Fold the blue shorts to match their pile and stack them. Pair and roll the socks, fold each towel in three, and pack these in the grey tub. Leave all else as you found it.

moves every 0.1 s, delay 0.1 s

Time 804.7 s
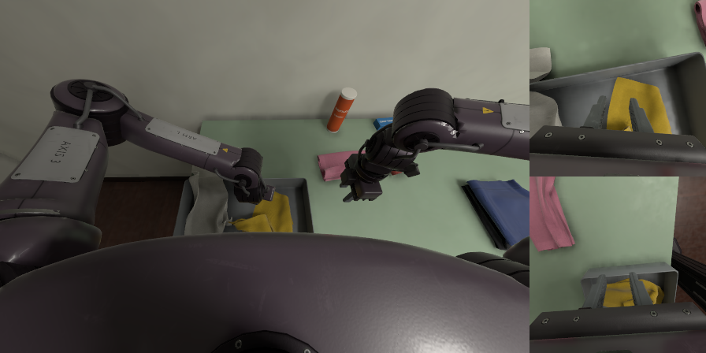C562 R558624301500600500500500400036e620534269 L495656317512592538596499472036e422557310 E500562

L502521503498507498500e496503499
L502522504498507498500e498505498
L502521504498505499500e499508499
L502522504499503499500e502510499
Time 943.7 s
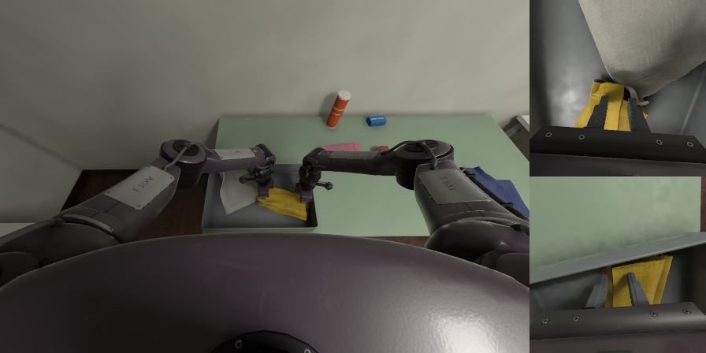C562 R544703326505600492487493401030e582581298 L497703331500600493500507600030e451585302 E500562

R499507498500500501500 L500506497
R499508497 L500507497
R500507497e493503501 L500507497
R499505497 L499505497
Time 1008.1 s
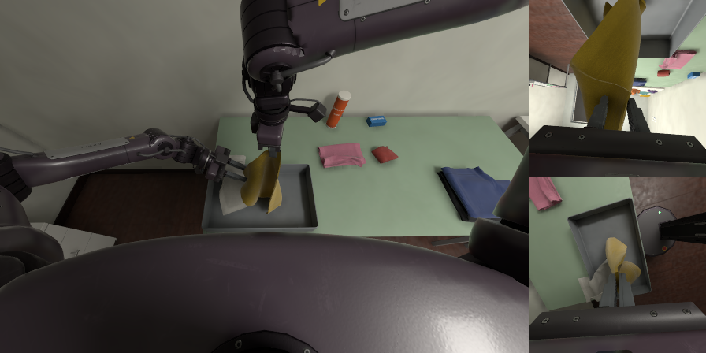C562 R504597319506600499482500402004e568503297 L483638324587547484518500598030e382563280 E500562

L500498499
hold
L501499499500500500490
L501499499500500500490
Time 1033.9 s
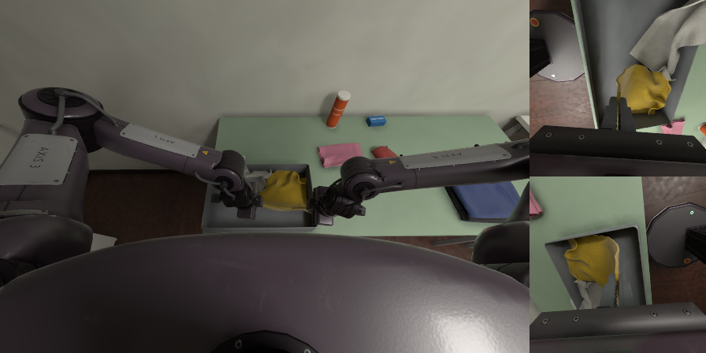C562 R539653298492597522489521403004e612551286 L490656302516597519510480597003e413557307 E500562

hold
hold
hold
hold
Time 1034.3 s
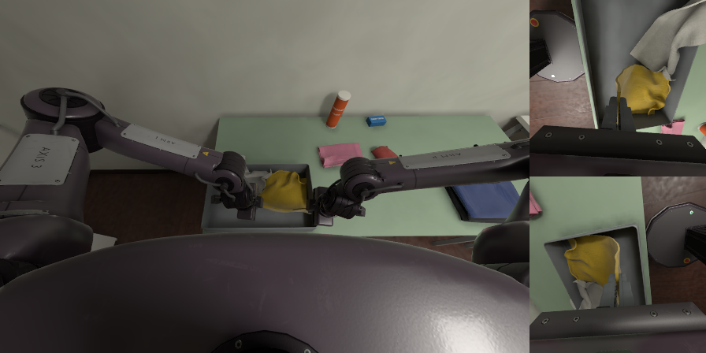C562 R539653298492597522489521403004e612551285 L490656302516597519510480597003e413557307 E500562

hold
hold
hold
hold
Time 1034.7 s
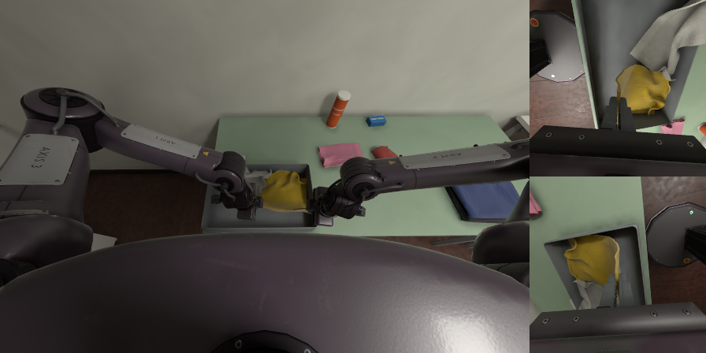C562 R539653298492597522489521403004e612551285 L490656302516597519510480597003e413557307 E500562

hold
hold
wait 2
R498497496 L497497496499500500500
R497494493499499499500 L496494492
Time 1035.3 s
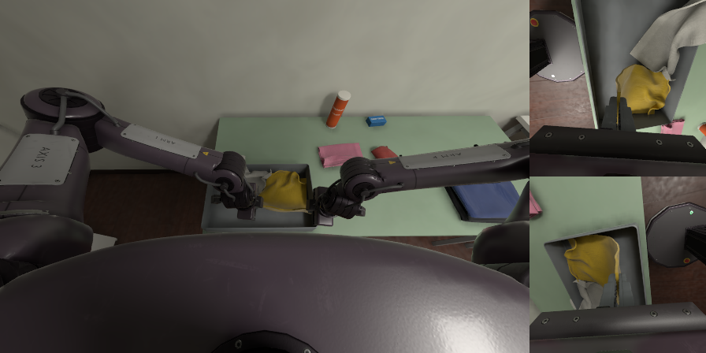C562 R539653297492597522489521403004e612551285 L489656302516597518510480598003e412557307 E500562

R495492491497498498500 L495491488498499501500
R494490490496499498500 L494490486497499501500
R493489490496499498500 L493488486496499501500
R493488490496499498500 L493487487496499500500
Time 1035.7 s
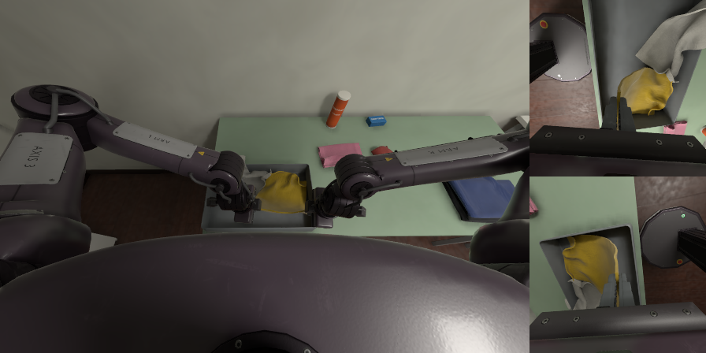C562 R537649294494598516492516402004e608549290 L487652297514598514509484598003e411555307 E500562

R494488491497499499500 L494487488496499500500
R494488492497499499500 L494487490497500500500
R495488493496500499500 L495486491497500500500
R495486495497500499500 L495485492497500499500
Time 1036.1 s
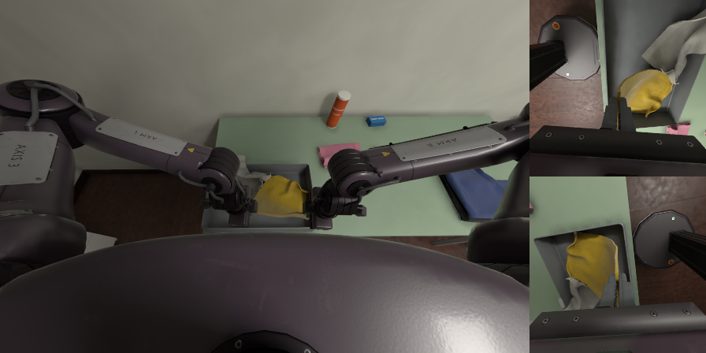C562 R535643291496599511493511401004e605547293 L485646293515598510508489599003e408552305 E500562

R495486496497500500500 L495484494497500499500
R494486496497500500500 L495484494496500499500e489489495
R495485497497500500500 L495483495496500499500e489488494
R495485497497500500500 L496484496497500499500
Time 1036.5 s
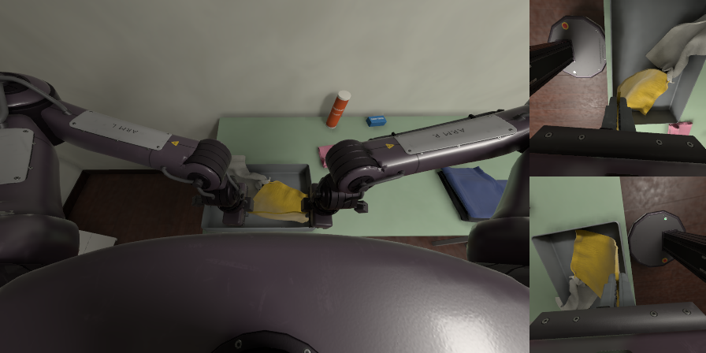C562 R532637289496600507493506400004e603543295 L483639291516599505507494600003e403547303 E500562

R496487497498500500500 L497487497498501499500
R498491498 L498491497498501499500
R499495499499500501500 L499494498
hold
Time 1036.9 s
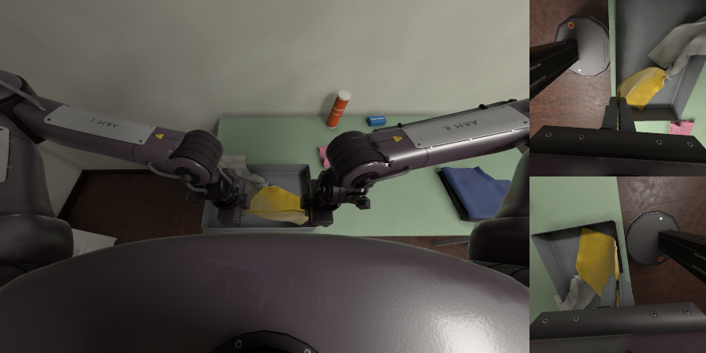C562 R531633289495600504493504400004e603541294 L482635290518598502508497600003e401545301 E500562

R500500499500500500500
hold
hold
hold
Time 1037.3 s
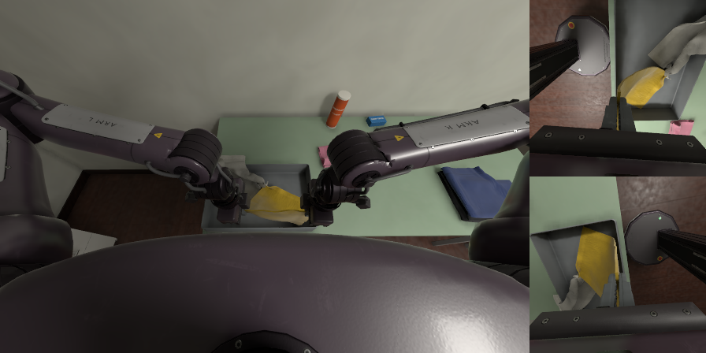C562 R531633289495600504493504400004e603541294 L482635290518598502508497600003e401545301 E500562

hold
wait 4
R501494501 L501497502
R502489503e505490495 L502493505
R504484505500501501500 L503490509500500499500
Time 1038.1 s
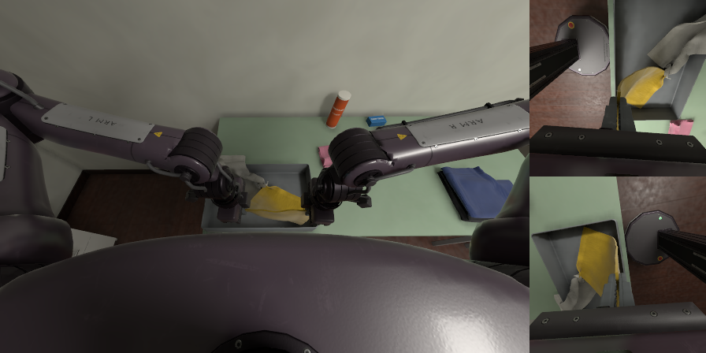C562 R532631290495600504493504400004e604539293 L482633292518598502508497600003e401544301 E500562

R504480507 L504488511
R504479508500501501500 L505486513500501499500
R504480509e507485489 L505487513
R504480510500501501500e506480488 L504487513500501499500
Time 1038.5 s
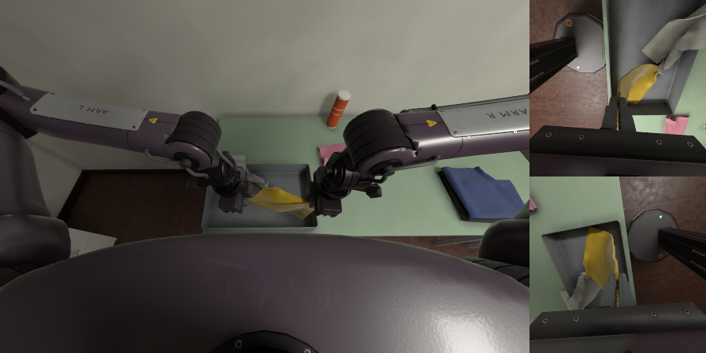C562 R534622294494600504491504400004e608533288 L484628298519598502509497600003e400541301 E500562

R504481510e507484488 L504487514
R504482509500502500500e505491491 L504487514500501499500
R504482510500502500500e504489491 L505487514500502499500
R503483511500501501500e503486490 L504487514
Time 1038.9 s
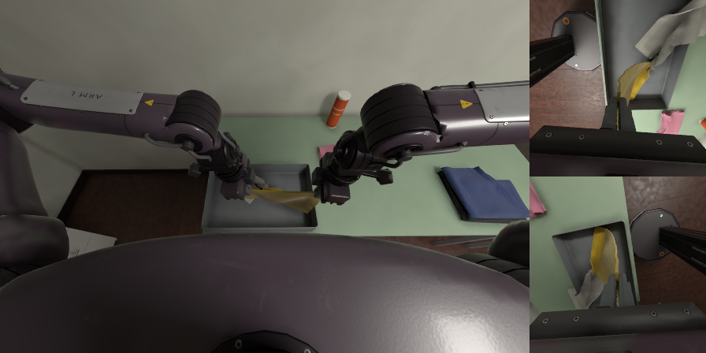C562 R536614299493600504489504401004e611527283 L486622304520598501511497599003e401538300 E500562

R503484511500501501500e502489492 L504487514500501499500
R503483511500502501500e502492493 L504487515500502499500
R503483511500502501500e501490493 L504487515500502499500
R503483511500502500500e499487494 L504486516500502498500
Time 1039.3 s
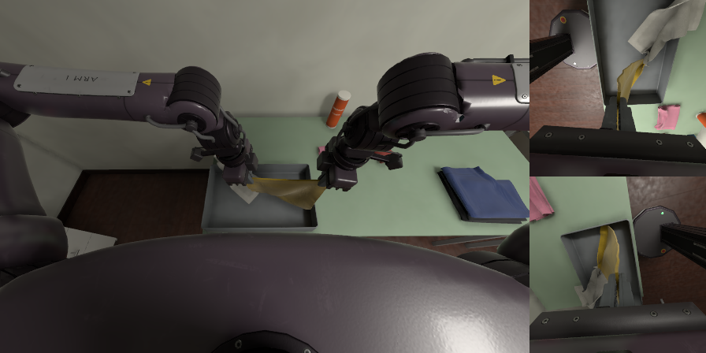C562 R537607304491599505487503401004e612523279 L488617311522598501513497599003e402535301 E500562

R503483512500503500500e498490496 L504484516500503498500
R502485513e500494498 L504485516500503499500
R502487514501502501500e499496499 L504488516500502499500
R503491515e497493499 L505492517500501499500
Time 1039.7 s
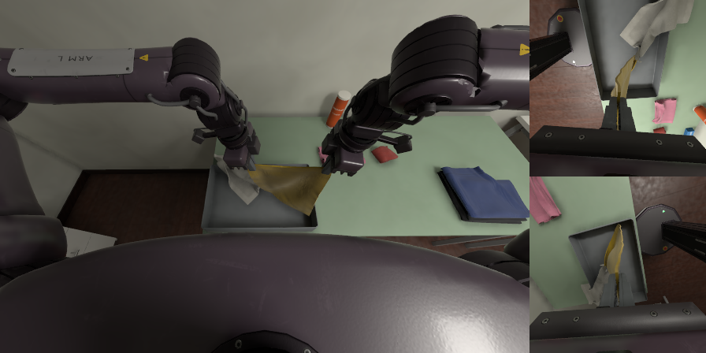C562 R539601311491599505483504401004e612519277 L490611319524597500516496599003e403533301 E500562

R503496515500501500500e494490501 L505494518500501499500
R503498516e494493503 L504496518
R504499517e495497505 L504498518
R504499518e495499506 L504499518
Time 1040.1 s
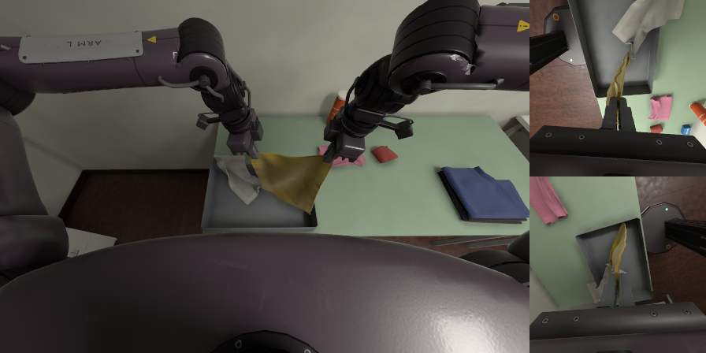C562 R541600318490599505483503402004e610516277 L493609327525597499517497598003e407532303 E500562

R504499519e494499507 L504499518
R504499520 L504498518
R504499520 L504498518
R504499521 L504499519
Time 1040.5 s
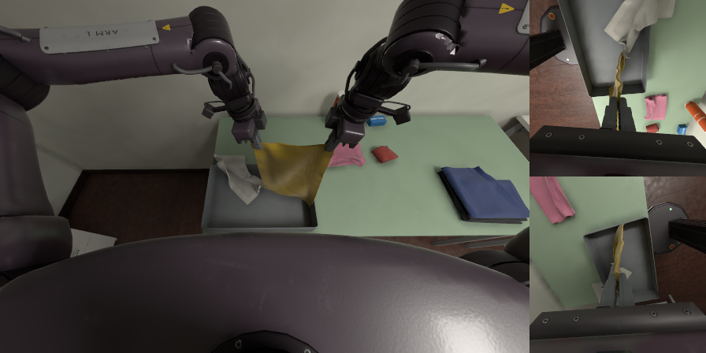C562 R543599327490599505483503402004e607516280 L495609336525597499517497598003e411531305 E500562

R504499521 L503499519e514496505
R503499517 L503499515
R502499511 L501499509
R501499504 L500499503
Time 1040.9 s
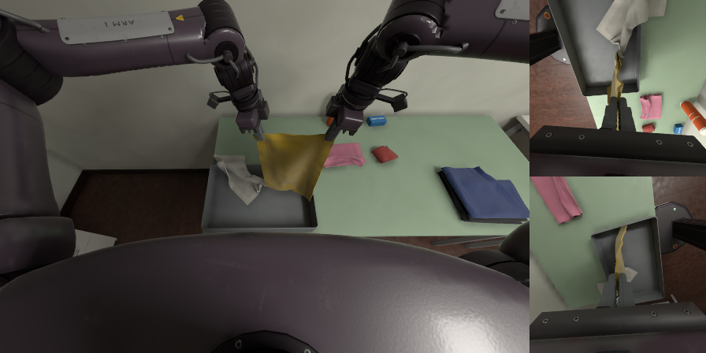C562 R544600335490599505483503402004e605516282 L496609343525597499517497598003e415530306 E500562

hold
hold
R499499499
hold
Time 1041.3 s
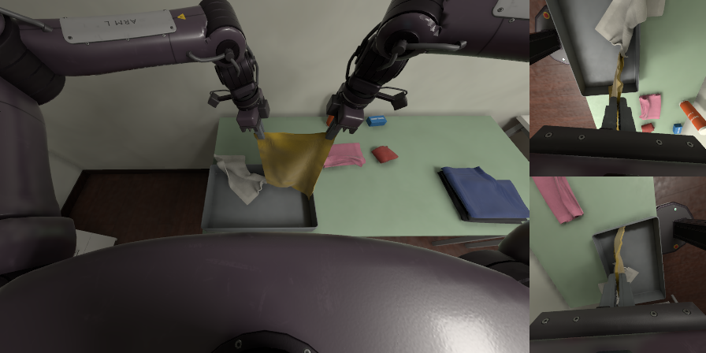C562 R545600336490599505483504402004e605516283 L496609343525597499517496598003e416530306 E500562

hold
hold
hold
hold
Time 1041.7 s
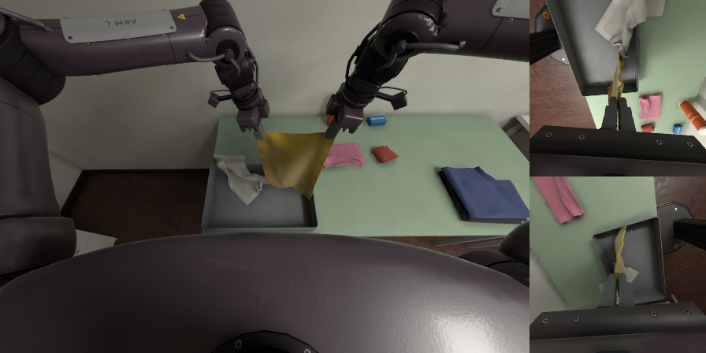C562 R545600336491599505483503402004e605516282 L496609343525597499517496598003e416530306 E500562

hold
hold
hold
hold
hold
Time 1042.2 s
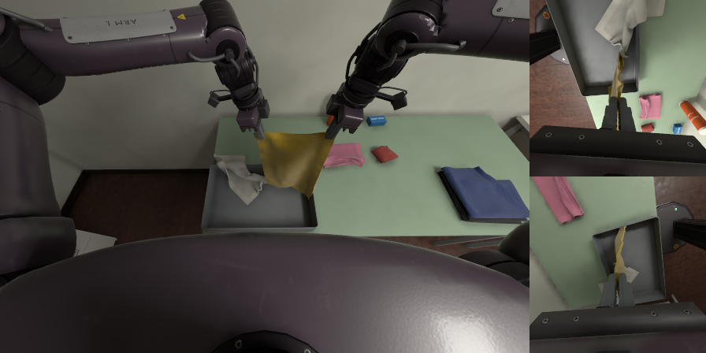C562 R545600336491599505482504402004e605516282 L496609343525597499517496598003e416530306 E500562

hold
hold
hold
hold
R495499499 L495499499
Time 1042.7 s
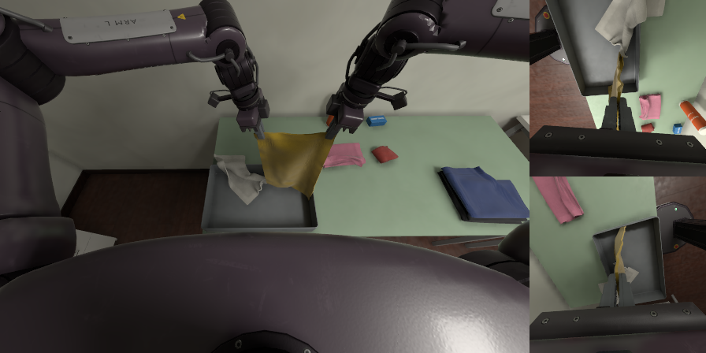C562 R545600336491599505482504402004e605516282 L496609343525597499517496598003e416530306 E500562

R490499500500499500500 L490498499
R485499502 L485498499500499500500
R481499503500498500500 L482497499500498500500
R481499502e484495512 L480497499500498500500
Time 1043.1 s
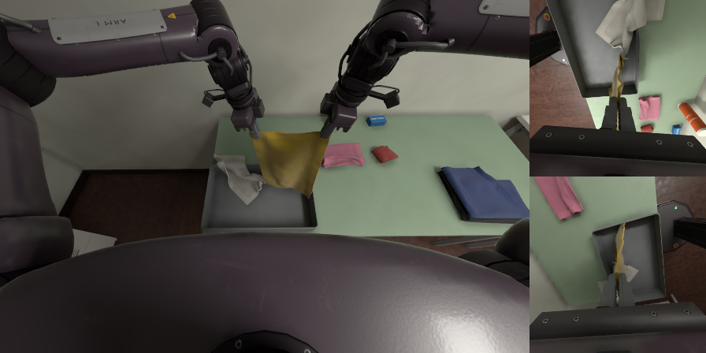C562 R539600337490599505484503401004e601515286 L491608344524597500515496599003e411530304 E500562

R481499502500498500500 L481497499
R482499502 L481497500500499500500
R482499502500498500500 L482497500500498500500
R482499503501498500500 L482497499500498500500
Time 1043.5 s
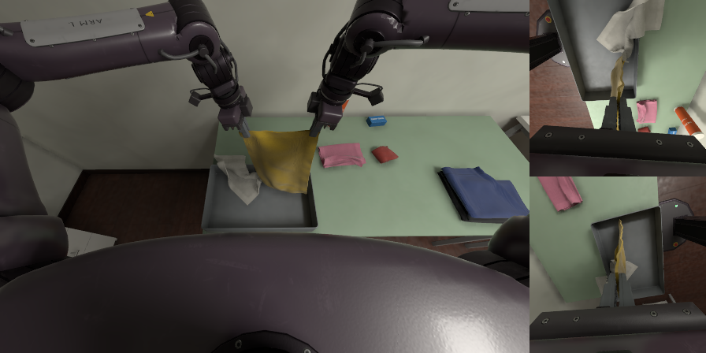C562 R531600339490599505487503401004e595514290 L483607344525597500513496599003e405530301 E500562

R483499502 L482497499
R487499501500499501500 L486497499500499500500
R491499501 L491498499
R496499500500499500500 L496499499
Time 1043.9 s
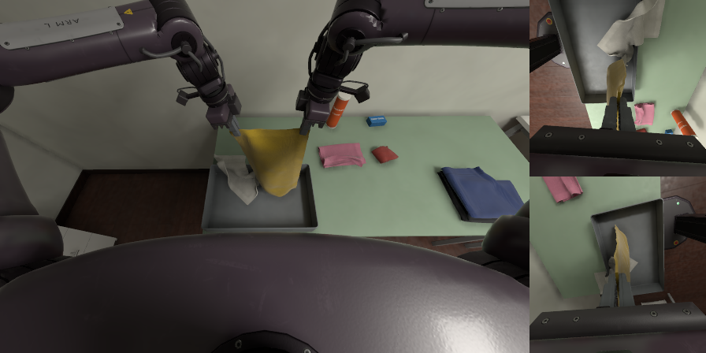C562 R526600340490599505489503401004e592514293 L477606344525597501511496599003e401530298 E500562

hold
hold
hold
L500499498
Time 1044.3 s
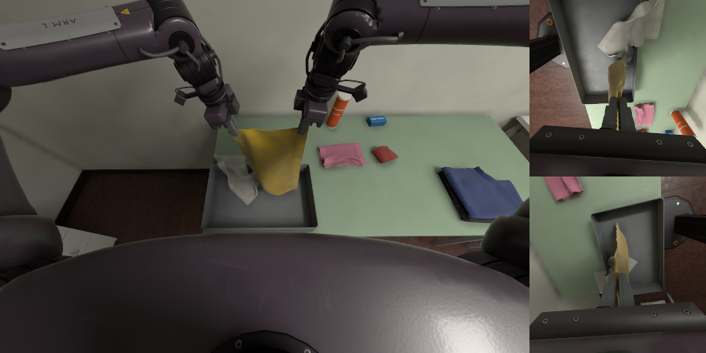C562 R525599340490599505489503401004e591513293 L476606345525597501511496599003e401530298 E500562

hold
hold
R501500499
hold
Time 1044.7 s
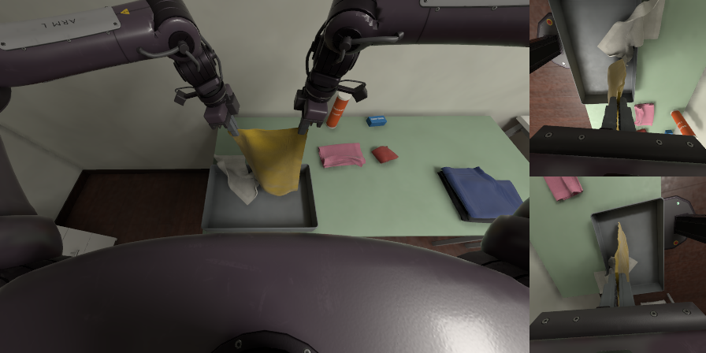C562 R525600340490599505489504401004e591513293 L476606344525597501511496599003e401530298 E500562

hold
R500499498
hold
hold
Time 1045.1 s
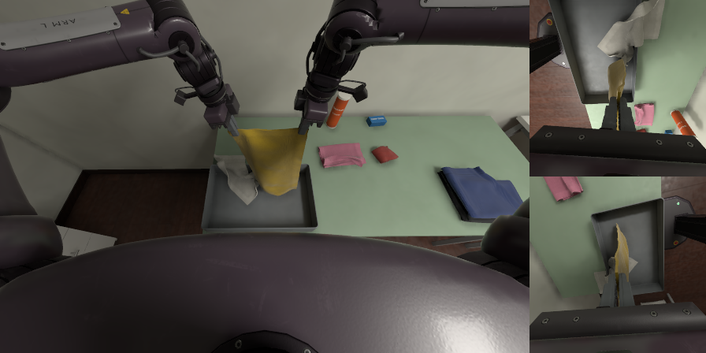C562 R525600340490599505489503401004e591513293 L476606344525597501511496599003e401530298 E500562

hold
hold
hold
hold
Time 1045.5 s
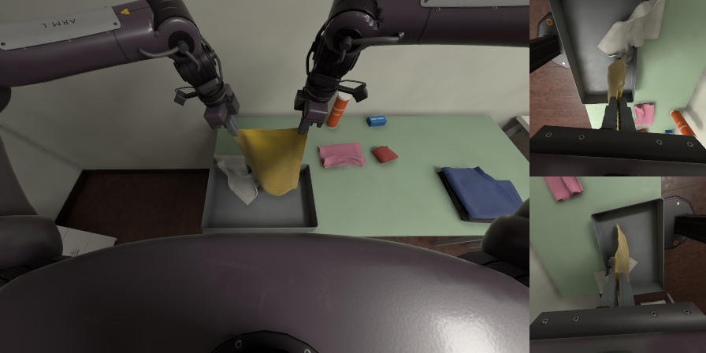C562 R525600340490599505489504401004e591513293 L476606344525597501511496599003e401530298 E500562

hold
hold
hold
hold
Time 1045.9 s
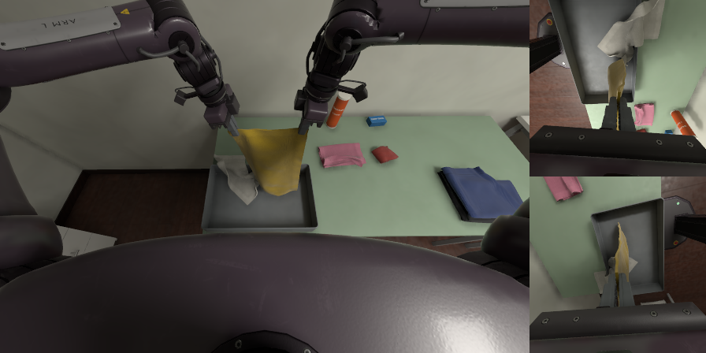C562 R525600340490599505489504401004e591513293 L476606344525597501511496599003e401530298 E500562

hold
hold
hold
hold
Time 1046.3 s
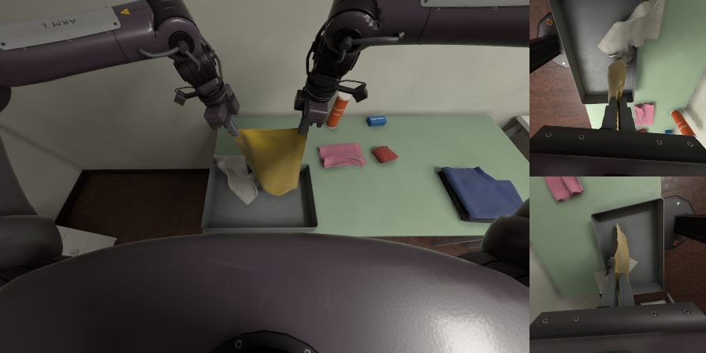C562 R525600340490599505489504401004e591513293 L476606344525597501511496599003e401530298 E500562

hold
R502503496 L502502497
R503508492501501500500 L504505494
R505512489 L505509492
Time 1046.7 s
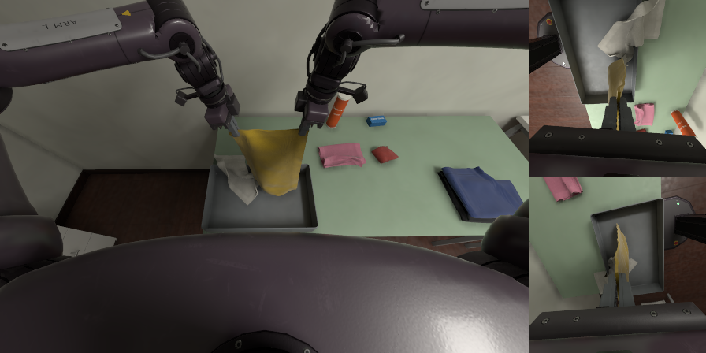C562 R526601339490599505489504401004e592514293 L477608344525597501511496599003e401531298 E500562

R507514487501501500500 L506511490501500500500
R507515485501501500500e507505498 L506512489
R507515485e507504497 L507512488501501500500
R506515485501501500500 L506513487
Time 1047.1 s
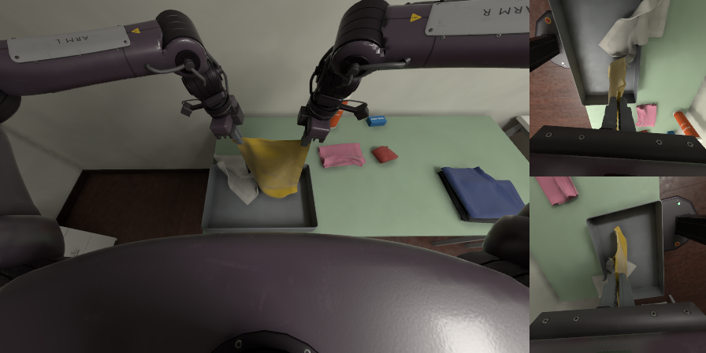C562 R529608334490599507488505401004e596517291 L480613340525597502512495599003e401534299 E500562

R506514485 L506513487500500501500e503502503
R506514484 L506513487500500501500
R507514484 L506513487501501501500
R507514484501500500500 L506514485501501501500
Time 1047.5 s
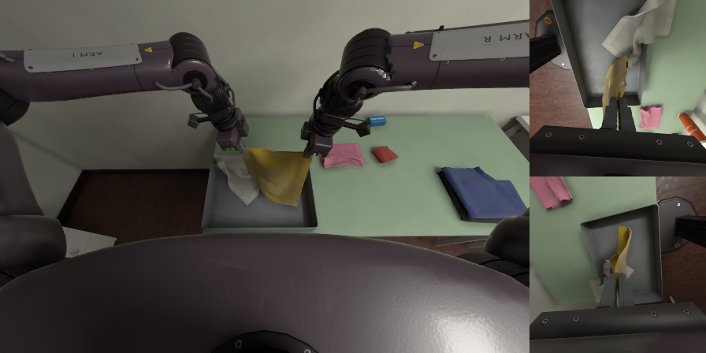C562 R531615327490599507487506401004e600520290 L482619334523597503513494599003e401535300 E500562

R506514484 L505513484501501501500
R505514483501501500500 L504513484501501501500
R504514483 L504513484
R503513483 L503513485500500501500
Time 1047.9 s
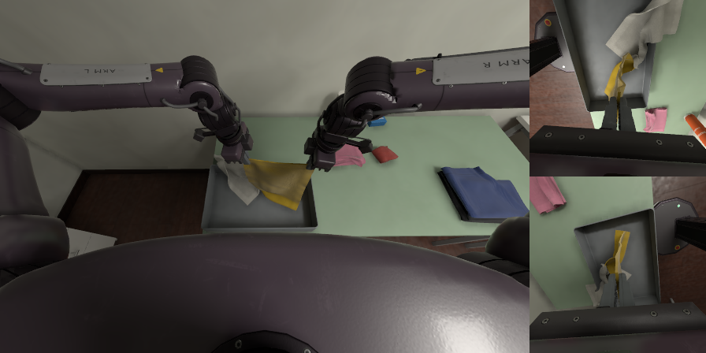C562 R534621321490599509486507401004e604524289 L485625328522598504514493599003e402538301 E500562

R502513483 L502514485501500501500
R502514483500501499500 L502514484501501501500
R502515483 L501513483501501501500
R501514483501500500500 L501513483
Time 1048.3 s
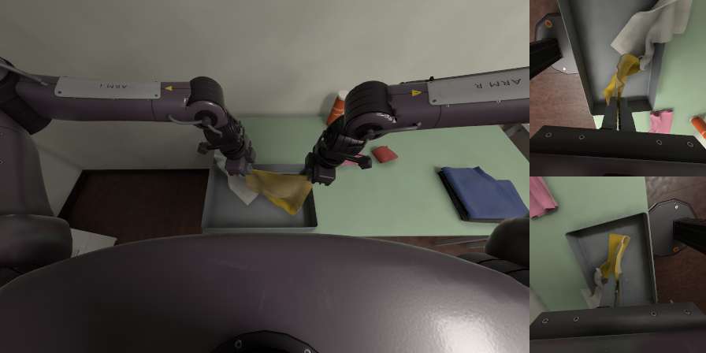C562 R535628314491599509485507401004e605527289 L486632322520598505514492599003e403541302 E500562

R501514483 L501513483500501501500
R501514483501501500500e504515501 L501514483501501501500
R501514484e503516502 L501514483501500501500e505505503
R501511487 L501510486
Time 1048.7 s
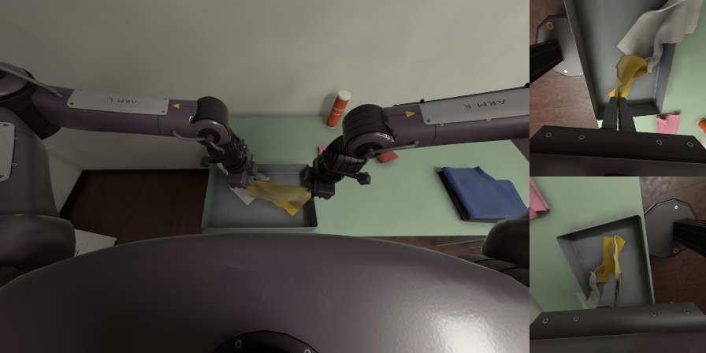C562 R535634307491599510484509402004e607533289 L486638315519598505515492599003e404544303 E500562

R500507491 L500506490500501501500
L499504495
R499500497 L499501498
hold
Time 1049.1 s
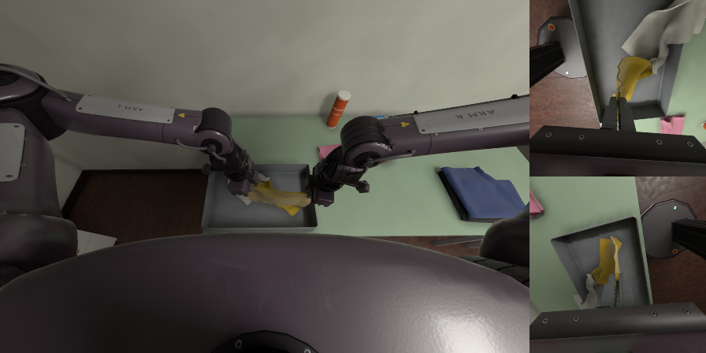C562 R535636305491599510484509402004e607534289 L486640312518598505516492598003e405545304 E500562

hold
hold
hold
hold
